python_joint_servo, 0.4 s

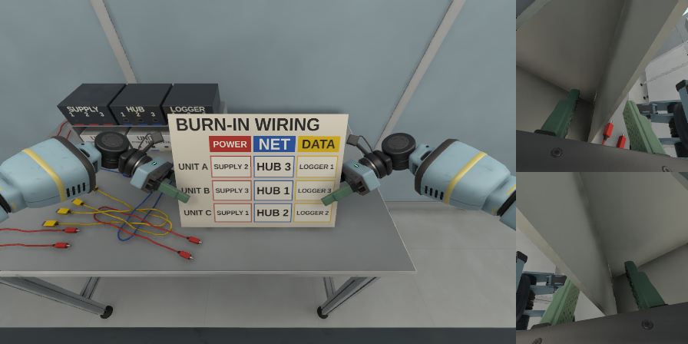R joints 85 45 -81 74 139 -74 -62, 497 -170 89, -28 84 -47, 86 1 -51, 56. L joints 88 46 -84 73 143 -74 -65, 502 183 94, -27 -85 -46, -86 0 50, 56. Torso joints 454. Base. Head 0 48. Camera 164 0 547, 67 0 -74, 0 -100 0
right.servo_j([1.491, 0.781, -1.407, 1.291, 2.430, -1.299, -1.079])
right.gripper.move(0.056)
left.servo_j([1.536, 0.798, -1.473, 1.267, 2.497, -1.300, -1.128])
left.gripper.move(0.056)
torso.move(0.454)
base.move(0.000, 0.000, 0.000)
head.move(0.001, 0.837)

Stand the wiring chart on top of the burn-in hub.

right.servo_j([1.488, 0.779, -1.404, 1.298, 2.426, -1.290, -1.075])
left.servo_j([1.533, 0.794, -1.471, 1.273, 2.494, -1.292, -1.122])
